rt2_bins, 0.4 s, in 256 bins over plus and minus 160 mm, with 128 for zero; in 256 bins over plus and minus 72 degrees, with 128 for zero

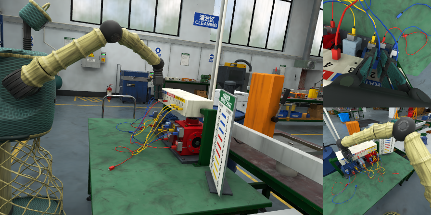R 869 40 305, 10 0 -100, -1 100 0, 13. Base. Camera 389 -1522 533, 31 93 -18, 95 -29 10

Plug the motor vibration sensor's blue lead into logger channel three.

0 128 128 128 128 128 128 165 128 128 128
